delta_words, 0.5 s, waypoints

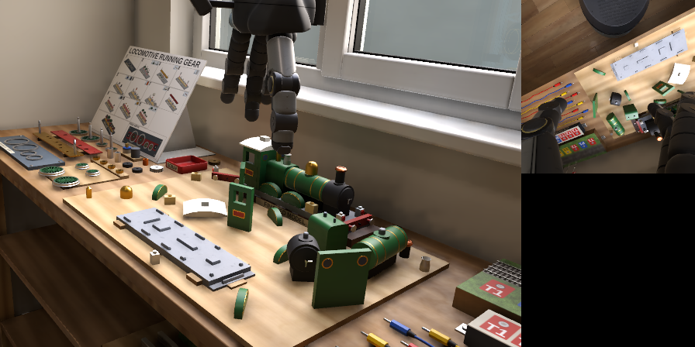R 15 131 647, 0 100 0, -23 0 97, 143, tips 0 -84 176, 30 121 160, 0 81 179, -30 121 160. Camera 397, 2 30 95, 100 -7 0

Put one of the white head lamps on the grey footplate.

R left 62 down 77 away 54 cw 20 close 23t500514500i500504496m500489499r500504496
